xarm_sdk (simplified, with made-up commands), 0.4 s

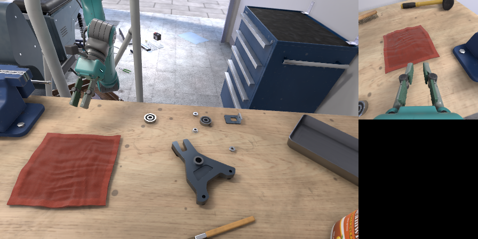R 865 -367 1093, 43 -68 -59, -87 -49 -6, 23. Camera 1384 -524 1491, -46 57 -68, 72 69 9
arm.set_servo_cartesian([865.3, -366.7, 1093.3, -174.3, -53.4, -64.9])
arm.set_gripper_position(207)

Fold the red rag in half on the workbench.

arm.set_servo_cartesian([843.9, -452.4, 1077.7, -179.5, -57.2, -65.8])
arm.set_gripper_position(171)
